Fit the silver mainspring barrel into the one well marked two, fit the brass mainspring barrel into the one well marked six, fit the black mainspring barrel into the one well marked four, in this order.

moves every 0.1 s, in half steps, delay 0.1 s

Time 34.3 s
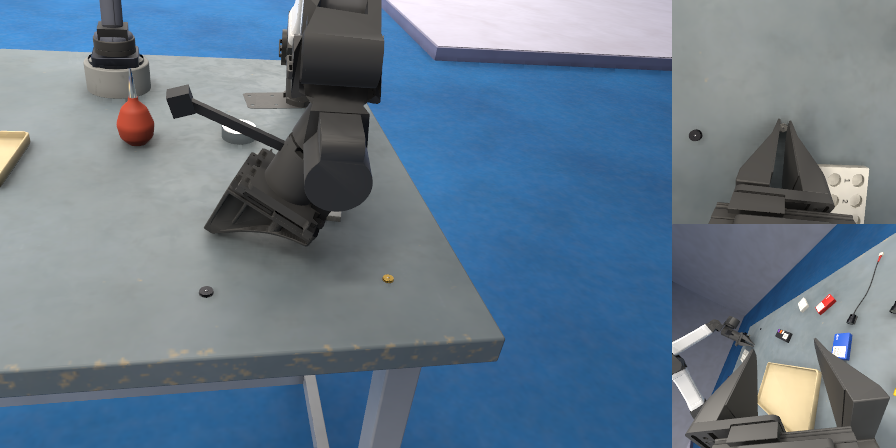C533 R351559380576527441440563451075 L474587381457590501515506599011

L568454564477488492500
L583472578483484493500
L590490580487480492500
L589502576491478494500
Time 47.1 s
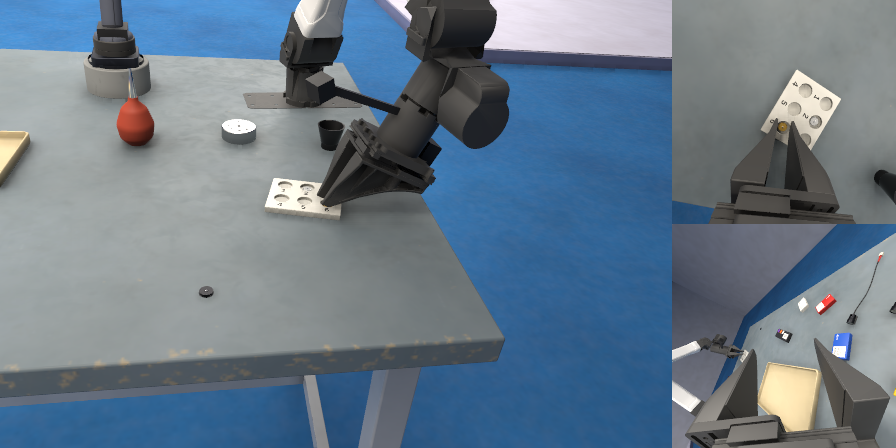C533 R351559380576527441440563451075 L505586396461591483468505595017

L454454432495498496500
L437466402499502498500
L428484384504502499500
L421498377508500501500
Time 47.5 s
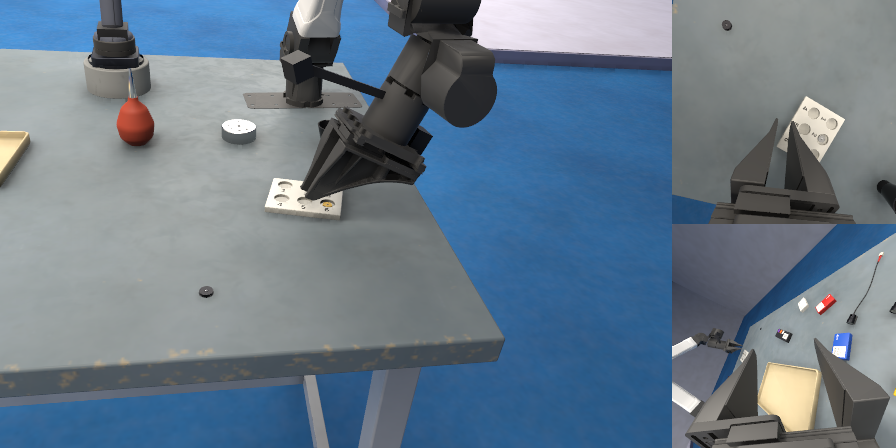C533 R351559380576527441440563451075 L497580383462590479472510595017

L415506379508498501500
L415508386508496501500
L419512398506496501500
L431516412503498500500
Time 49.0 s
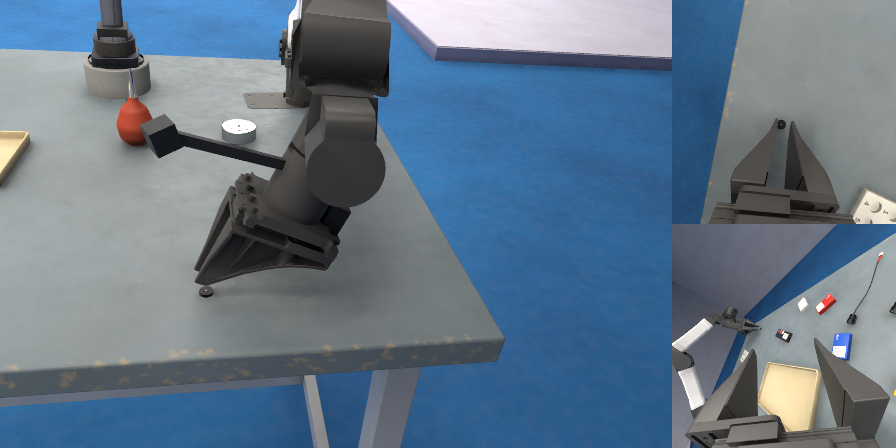C533 R351559380576527441440563451075 L476584353461590480476511597017

L505522496510498500500
L503530498513498501500
L502530503516498501500
L503526508
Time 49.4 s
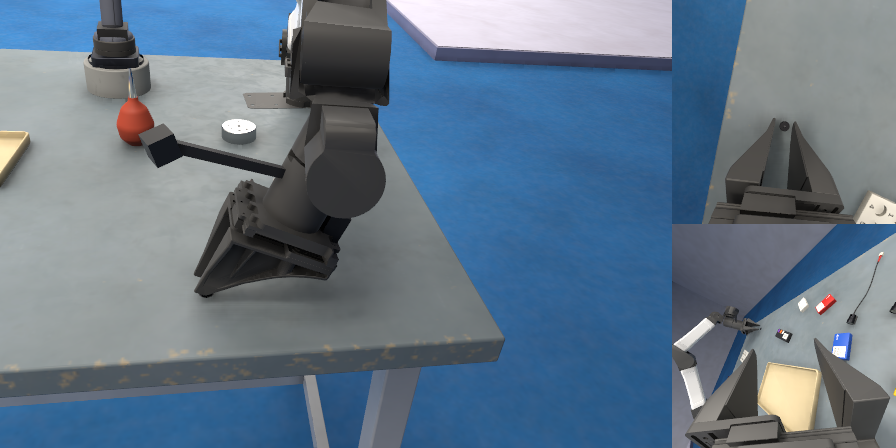C533 R351559380576527441440563451075 L477587352461590482476509597023

L503520508
hold
hold
L503514508
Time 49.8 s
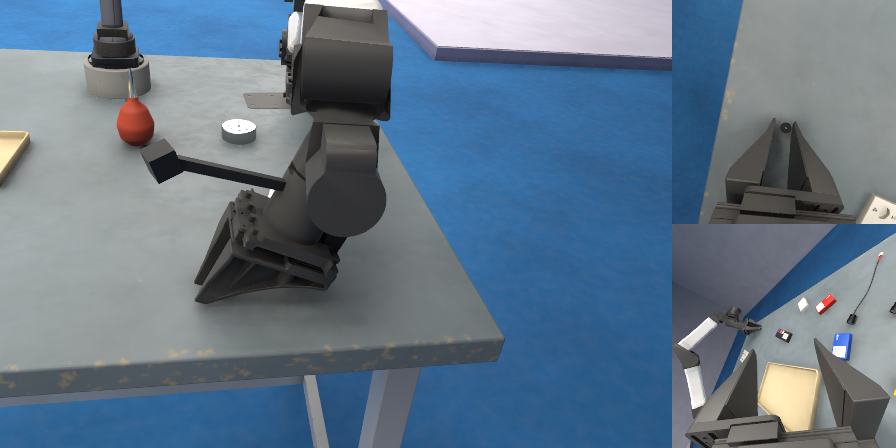C533 R351559380576527441440563451075 L477588352459590485476506597023

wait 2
L503504508
L501498509
L501498512
L502500516
L501506514506498498500
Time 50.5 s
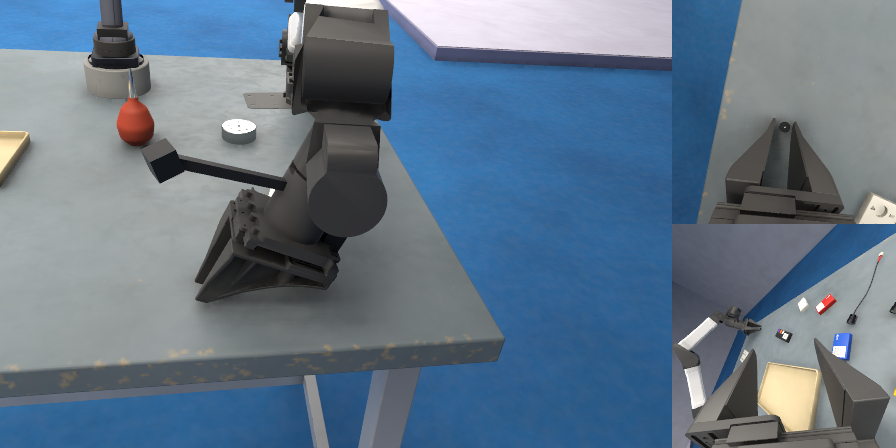C533 R351559380576527441440563451075 L476588352459590485476505597023

L502510513
hold
L503510510
hold
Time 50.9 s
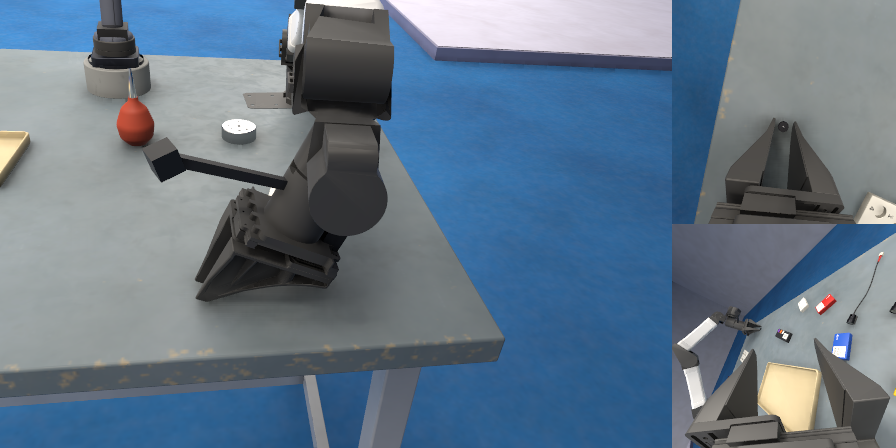C533 R351559380576527441440563451075 L476588353459590485476505597023

hold
hold
L504510509508498497497
hold
L503510510508498497497
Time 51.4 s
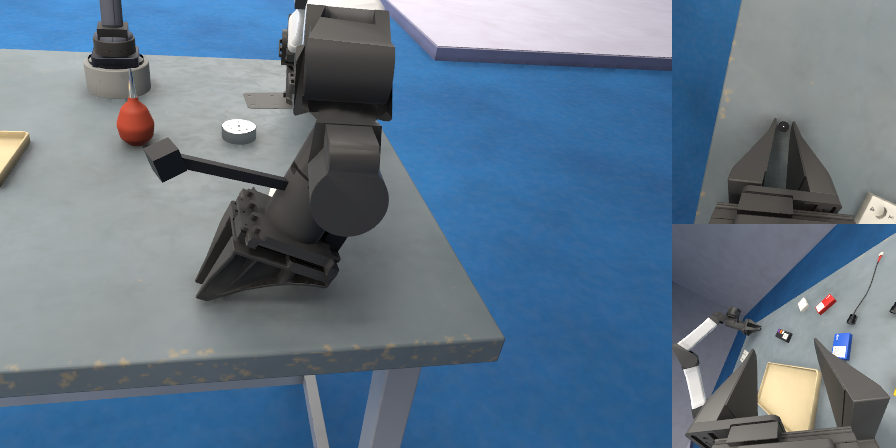C533 R351559380576527441440563451075 L476588353459590485476505597020

hold
L501508509505498496497
hold
L503510510505500496497
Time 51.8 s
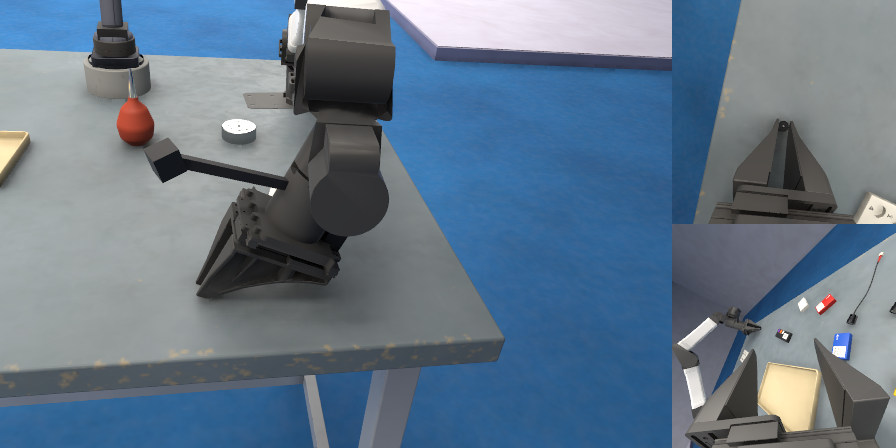C533 R351559380576527441440563451075 L476588353459590485475505597014

hold
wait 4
L506494515502502496500
L509476526496502495500
L519458550491502494500
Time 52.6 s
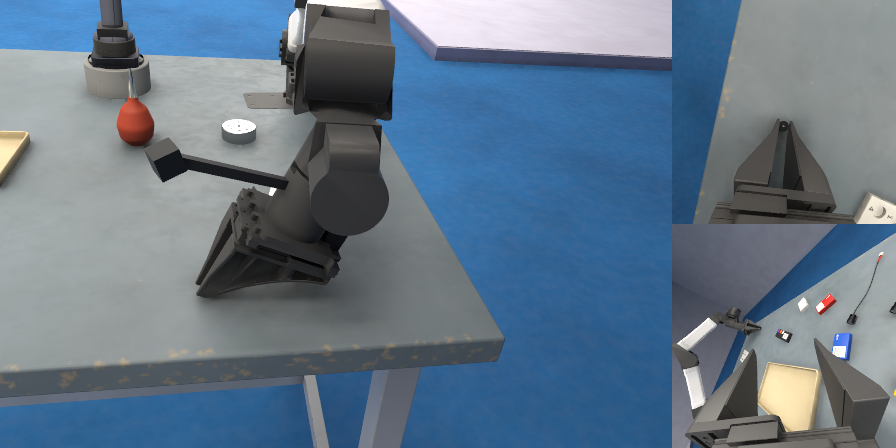C533 R351559380576527441440563451075 L477588354459590486475504597013

L529442571486504495500
L539452588484502495500
L544472602484500495500
L548490614486498495500
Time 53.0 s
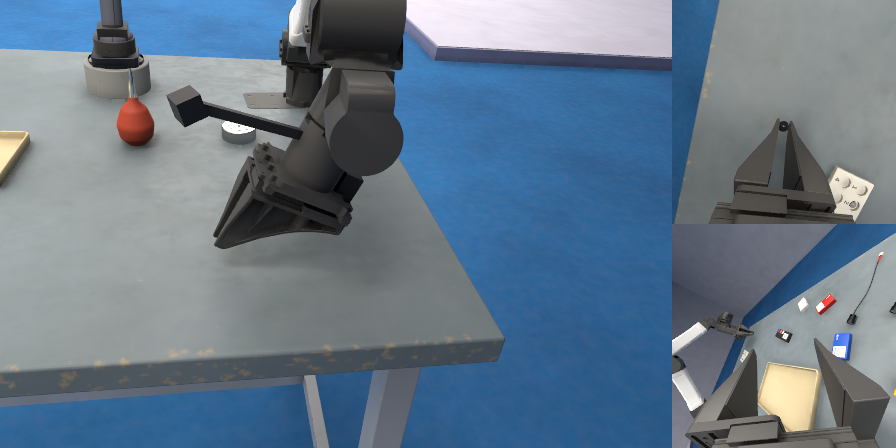C533 R351559380576527441440563451075 L481580368460590484474506596013

L549498615486496495500
L548500611486494495500
L543500604486494495500
L536506587490492497500
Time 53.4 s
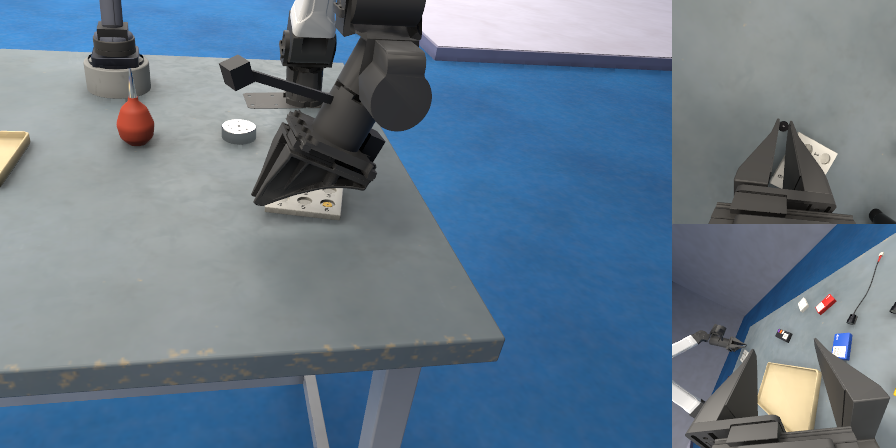C533 R351559380576527441440563451075 L488580388462590480470508595013

L529516568496492498500
L518522539500494500500
L510526517503498500500
L504518502
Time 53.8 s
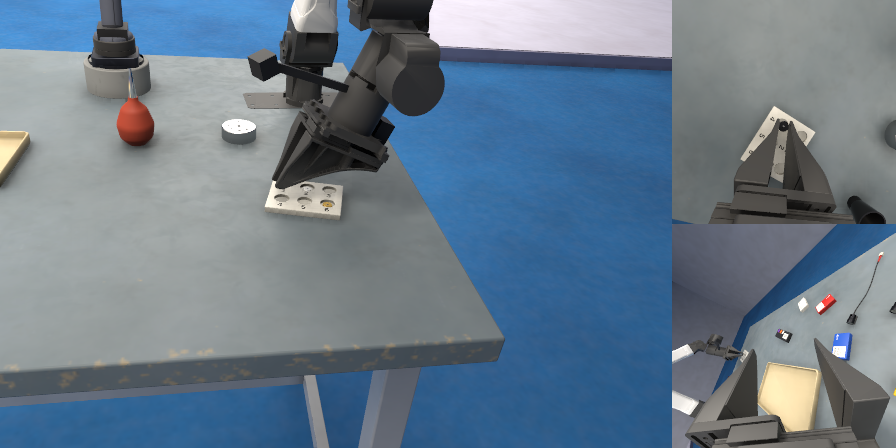C533 R351559380576527441440563451075 L491583397463591480466507594013

hold
hold
hold
hold
hold
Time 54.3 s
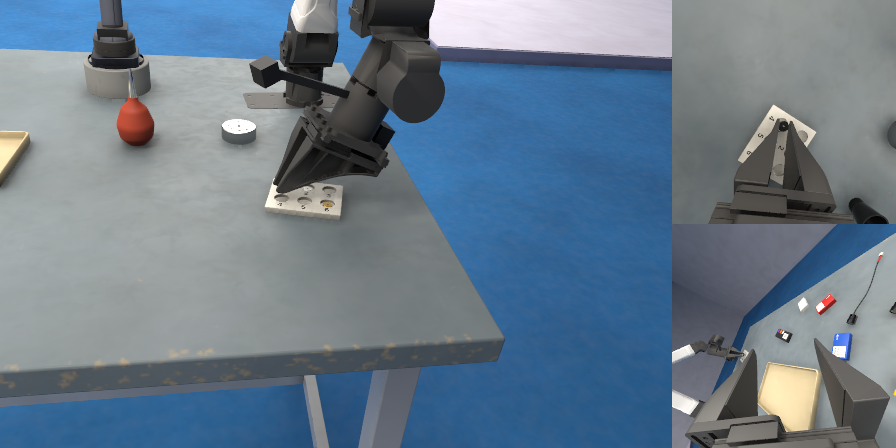C533 R351559380576527441440563451075 L491585397463591480466506594013

hold
L499510498501500502500
L498514497503502500500
L498518497504502502500
L499514496
hold
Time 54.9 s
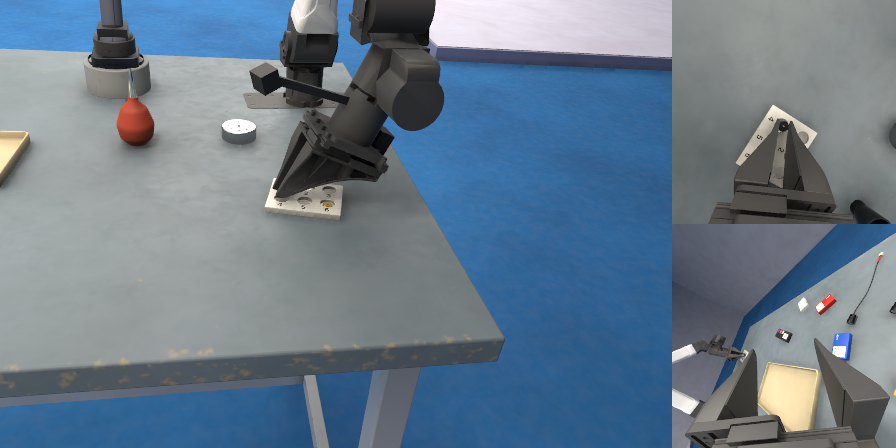C533 R351559380576527441440563451075 L491586397462591482466504594013

hold
L500504497
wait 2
L500504497499500498506
hold
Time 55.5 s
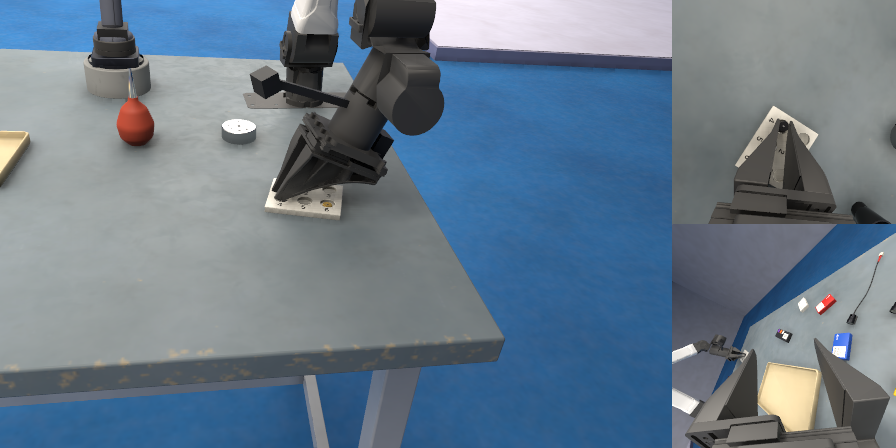C533 R351559380576527441440563451075 L491587397461590482466504594019

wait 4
L504486499500504497500
L510466500498506497500
L522434504496506495500
L536410516496506495500
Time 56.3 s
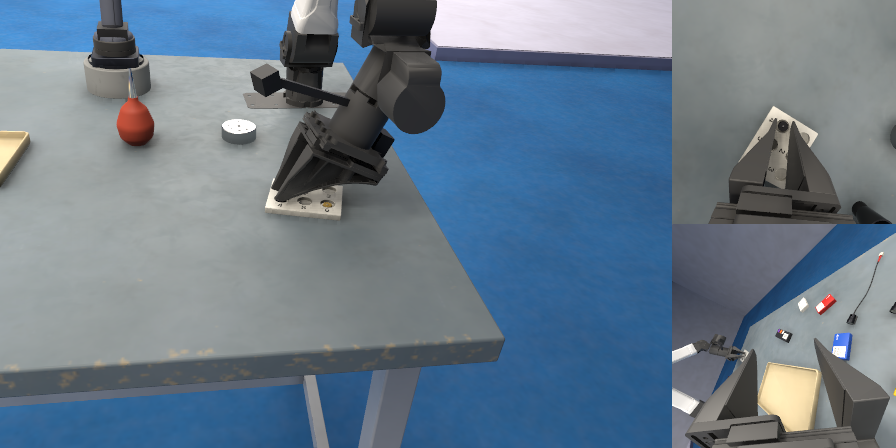C533 R351559380576527441440563451075 L491585396461590482466505594019

L549402526500502497500
L551412537504500499500
L545432542511500502500
L535450541514502505500
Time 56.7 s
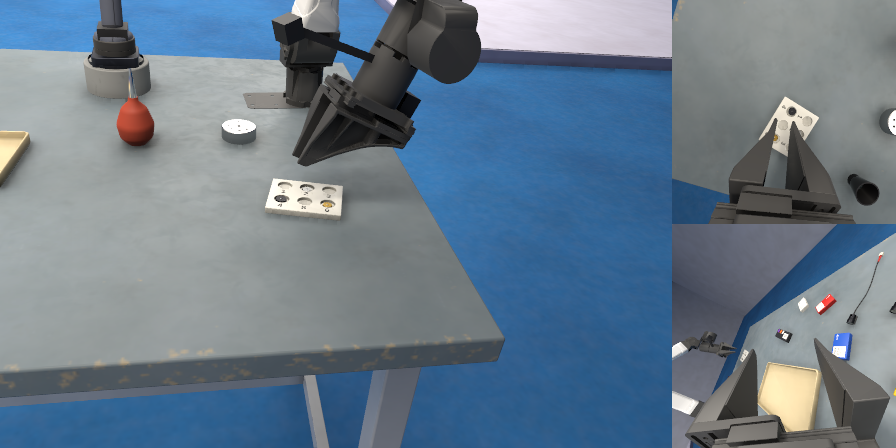C533 R351559380576527441440563451075 L500570396464590476466511593019

L519468533514502505500
L507484527
hold
hold
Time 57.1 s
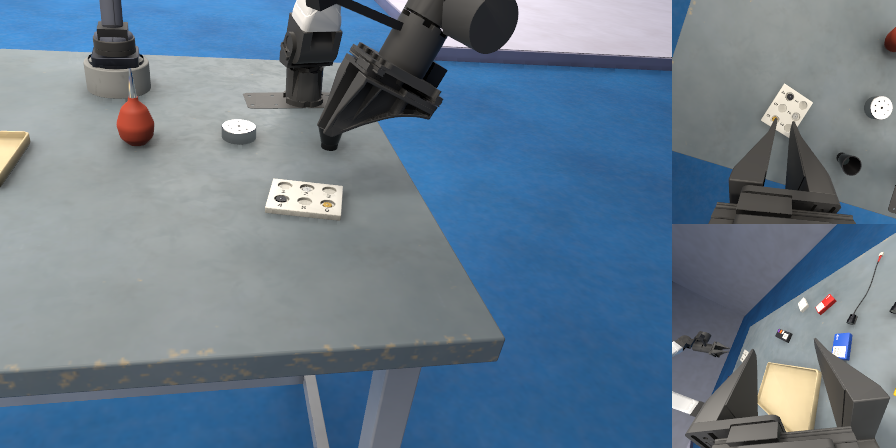C533 R351559380576527441440563451075 L504565399463591480465506593019

L497500507503504500540
L498500504503502500540
L500500503500502500540
L501502504500502500535
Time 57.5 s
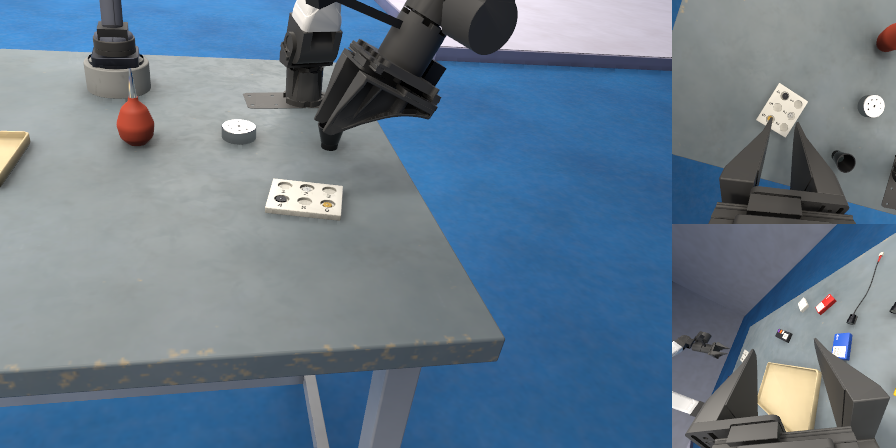C533 R351559380576527441440563451075 L503565400462591482466505594051

hold
L500502503
hold
hold
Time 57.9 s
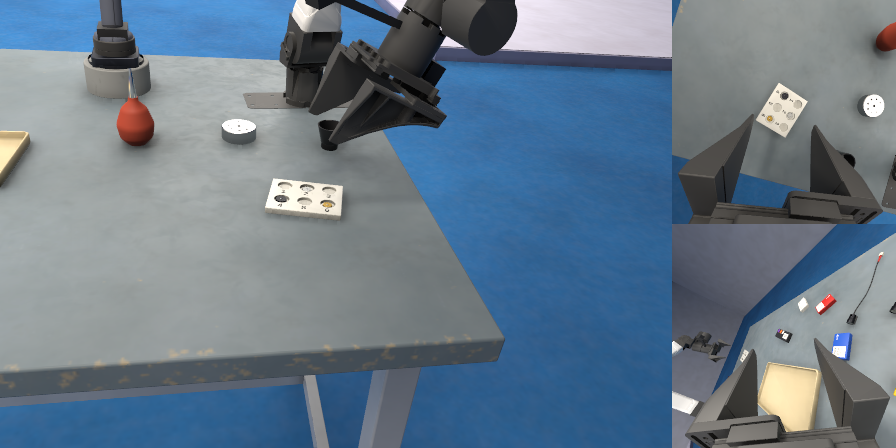C533 R351559380576527441440563451075 L504565400462591482466505594075

hold
hold
hold
hold
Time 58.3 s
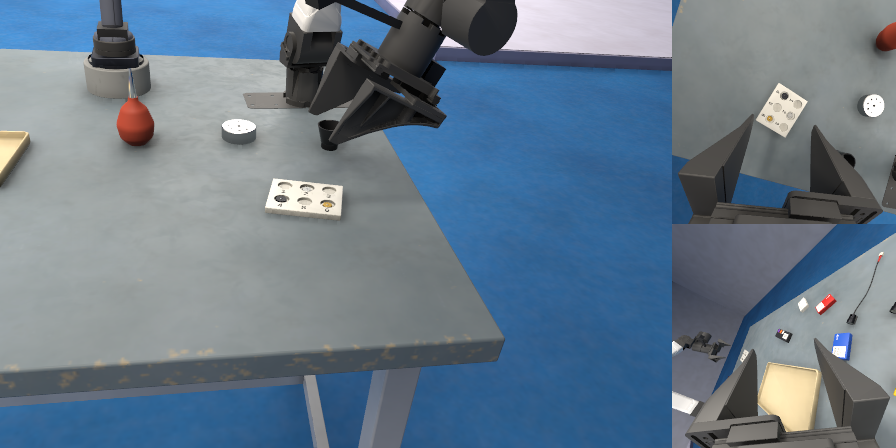C533 R351559380576527441440563451075 L503565400462591482466505594075

hold
hold
hold
hold
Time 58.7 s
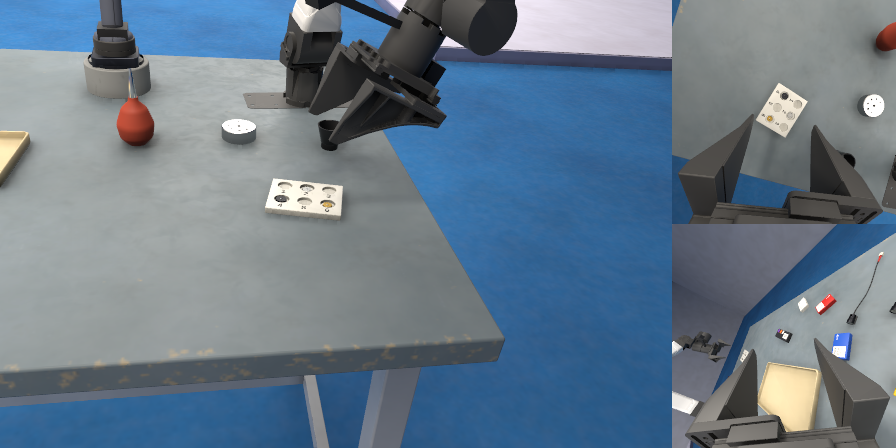C533 R351559380576527441440563451075 L503565400462591482466505594075

done
